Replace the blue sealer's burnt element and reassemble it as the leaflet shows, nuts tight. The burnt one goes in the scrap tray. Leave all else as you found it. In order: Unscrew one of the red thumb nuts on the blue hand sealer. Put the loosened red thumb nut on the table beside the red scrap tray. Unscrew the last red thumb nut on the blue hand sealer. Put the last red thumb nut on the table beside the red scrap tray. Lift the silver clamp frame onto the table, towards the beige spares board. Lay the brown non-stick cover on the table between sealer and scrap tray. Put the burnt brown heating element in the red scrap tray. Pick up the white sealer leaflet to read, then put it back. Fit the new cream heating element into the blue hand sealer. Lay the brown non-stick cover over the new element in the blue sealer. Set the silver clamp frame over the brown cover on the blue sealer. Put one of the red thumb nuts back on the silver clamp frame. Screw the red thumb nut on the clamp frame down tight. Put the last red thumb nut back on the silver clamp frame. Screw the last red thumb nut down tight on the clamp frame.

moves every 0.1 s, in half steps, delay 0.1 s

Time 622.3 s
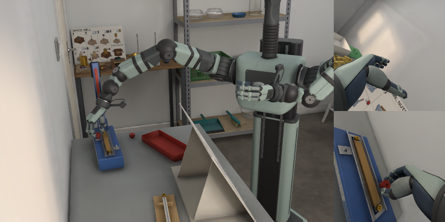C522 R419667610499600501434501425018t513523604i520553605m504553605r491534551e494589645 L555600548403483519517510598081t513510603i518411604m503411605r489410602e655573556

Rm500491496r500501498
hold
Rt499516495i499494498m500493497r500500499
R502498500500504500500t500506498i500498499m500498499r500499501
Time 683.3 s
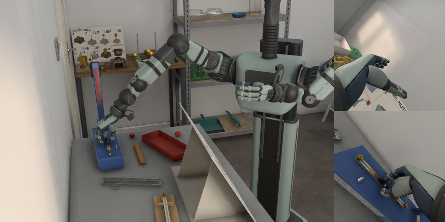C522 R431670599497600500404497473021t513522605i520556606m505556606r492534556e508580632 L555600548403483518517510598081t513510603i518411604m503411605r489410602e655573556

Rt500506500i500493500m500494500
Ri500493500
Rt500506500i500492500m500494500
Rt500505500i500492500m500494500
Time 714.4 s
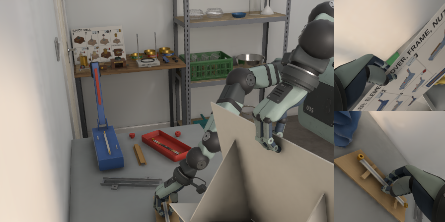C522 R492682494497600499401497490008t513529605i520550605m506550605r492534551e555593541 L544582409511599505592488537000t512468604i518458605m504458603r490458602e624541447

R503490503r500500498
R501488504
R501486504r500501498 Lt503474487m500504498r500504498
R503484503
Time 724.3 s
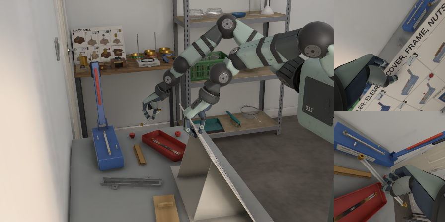C522 R475652618500600501408500540008t512529605i520550605m505550606r492536547e555561614 L517628523514599506598485509010t513474604i518451605m504451604r489452602e591550487

Lt500511500i500487500m500487501r500486500
Lt500509500i499492501m500490501r500489500
Lt500505500
hold
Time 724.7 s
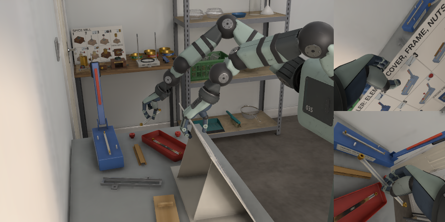C522 R475652618500600501408500540008t512529605i520550605m505550606r492536547e555561614 L517628523514599506598485509038t513486604i518435605m504436605r489435602e591550487

hold
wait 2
L500490498499500506500t500503500i500497500m500498500r500498500
L497480495500500508500t500505500i500495500m500495500r500495500
L495462495
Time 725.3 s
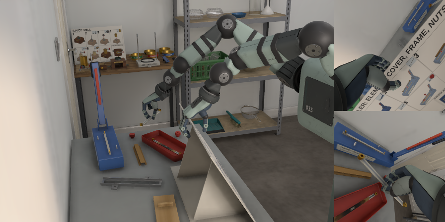C522 R475652618500600501408500540008t512529605i520550605m505550606r492536547e555561614 L517626523512599506599488509042t512488604i517433605m504433605r489433602e592550487

L497448495
Rt501509497m500494497 L497436497
L501430494499502504500
L525432484497510521500
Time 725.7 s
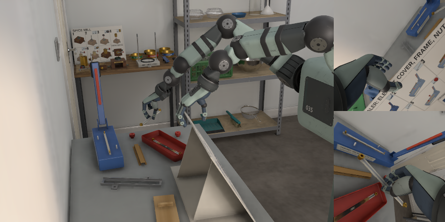C522 R475652618500600501408500540008t512529605i520549605m505550605r492536547e555561614 L515615522511599506599489509049t512491604i517430605m504430605r489429602e595547487

L553436473496518542500
L569434469498524552500
L569432471498524554500
L563432472500524553500e578486405
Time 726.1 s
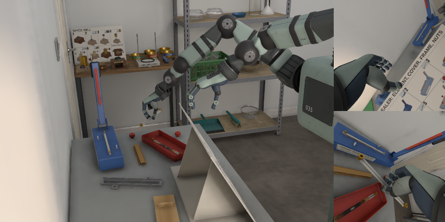C522 R476652618500600501408500540008t512529605i520549605m506549605r492536547e555561614 L524601517481598505598519496049t512492604i517430605m504430605r489429602e609537476

L560432475504524552500e566512388
L557432472507524554500e556536373
L559434470509524553500e557550377
L560434467511524553500
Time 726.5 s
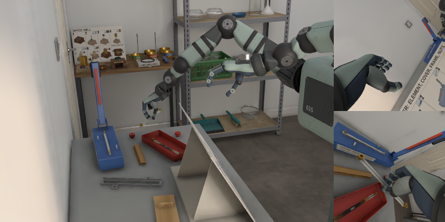C522 R475652618500600501408500540008t512529605i520549605m506549605r492536547e555562614 L535587512447583515581555482049t512492604i517430605m504430605r489429602e624538453

L555436470512524549500
L535460481509514531500
L513486493
hold
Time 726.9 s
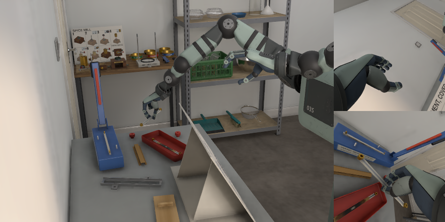C522 R476652617500600501408499540008t512529605i520549605m506549605r492536547e555562614 L543576506428564528560577478049t512492604i517430605m504430605r489429602e635550433

hold
hold
hold
hold
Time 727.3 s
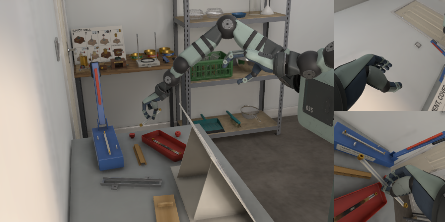C522 R475652618500600501408500540008t512529605i520549605m506549605r492536547e555562614 L543576507429564528560577478049t512492604i517430605m504430605r489429602e635551432

L506498499
hold
hold
hold
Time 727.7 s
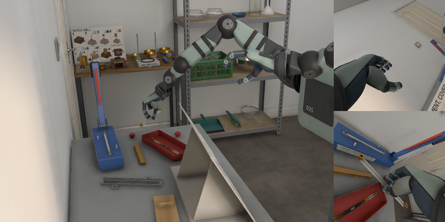C522 R475652618500600501408500540008t512529605i520549605m506549605r492536547e555562614 L543576507429564528560577478049t512492604i517430605m504430605r489429602e635551432

L504500499
B499498502
B497492508
B494483516
R503498503498500500500 B491474525
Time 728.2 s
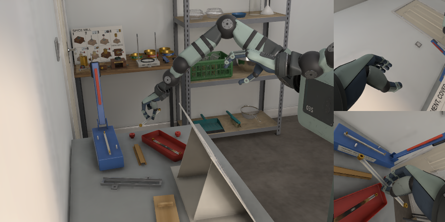C522 R474652617500600501408499539008t512529605i520549605m506549605r492536547e555562615 L544576506428564528560577479049t512492604i517430605m504430605r489429602e636551433

B488466534
B486458542
B484451548
B483445554
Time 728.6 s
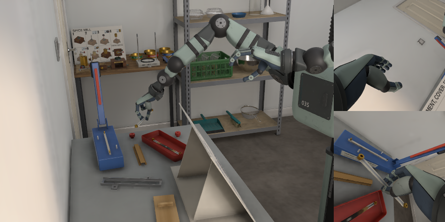C522 R468652615500600500404500529008t512529605i520549605m506549605r492536547e548562621 L548576513426564520562577485049t512492604i517430605m504430605r489429602e647551447

B481440559
B480437563
B479435564
B480433565
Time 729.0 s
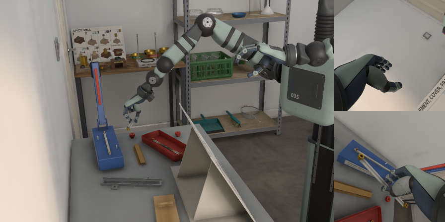C522 R456652609500600500401500512008t512529605i520549605m506549605r492536547e535562629 L553576523423564506564577496049t512492604i517430605m504430605r489429602e661551475

B480433565
B480435564
B481438561
B482442557
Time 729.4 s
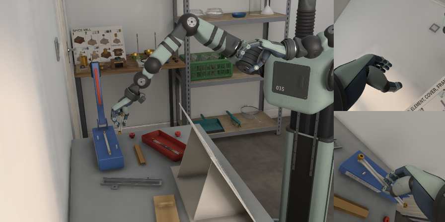C522 R445652602500600500400500493008t512529605i520549605m506549605r492536547e519562635 L556576535424564492564577508049t512492604i517430605m504430605r489429602e672551508

R504498499 B483448552
B485454546
B487461538
B489469531
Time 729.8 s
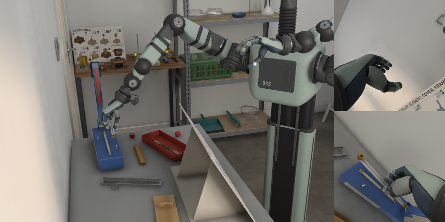C522 R437652594500600500402500478008t512529605i520549605m506549605r492536547e505562638 L557576544426564481562577518049t512492604i517430605m504430605r489429602e676551536

B492478522
B495487513
hold
Rt502510497m499496498
